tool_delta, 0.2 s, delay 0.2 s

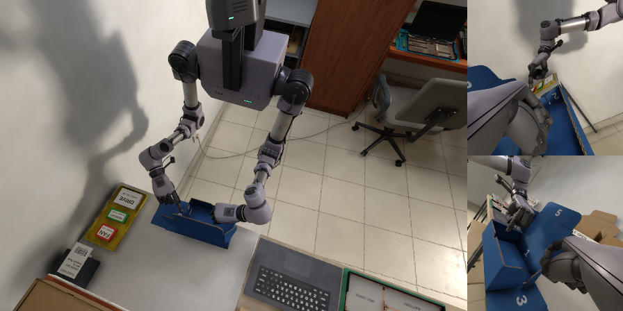R -235 1005 407, 22 88 -42, 42 -47 -77, 0, tips 33 77 94, 26 110 122, 5 40 64, -11 37 59, -27 36 54. L -49 1013 361, -32 95 7, 93 32 -15, 0, tips 21 -44 81, 20 -46 124, 5 -44 74, -11 -40 66, -27 -37 60. Base. Camera 1921, 1 84 54, 100 -1 0

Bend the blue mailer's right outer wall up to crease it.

R473501496498487524500t500500500i500500500m500500500r500500500l500500500 L499511565500500503500t500499500i500499500m500501500r500500500l500500500 B500500500
